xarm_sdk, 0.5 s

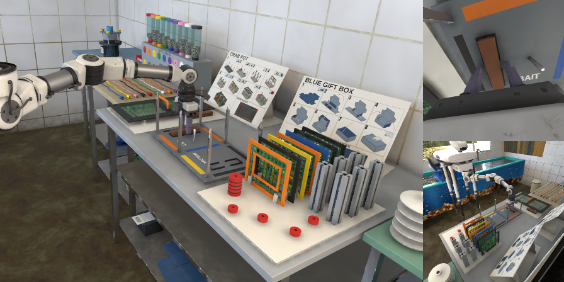R 907 125 838, 0 0 -100, -8 -100 0, 48. Base. Camera 155 -1040 1405, 56 73 -41, 81 -58 6
arm.set_servo_cartesian([907.0, 125.3, 838.4, -179.8, 0.2, -4.6])
arm.set_gripper_position(369)
base.move(0.0, 0.0, 0.0)

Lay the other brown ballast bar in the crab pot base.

arm.set_servo_cartesian([889.4, 167.9, 907.7, -179.8, 0.1, -2.5])
arm.set_gripper_position(392)
